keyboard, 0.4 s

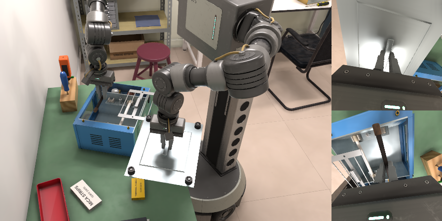R -247 833 1014, 0 100 0, -98 0 19, 10. L 22 824 737, 0 100 0, -98 0 19, 14. Base. Camera 1040, 1 67 74, 100 -2 0

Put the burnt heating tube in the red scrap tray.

R> x3 L> x14 B 6 0 0.8
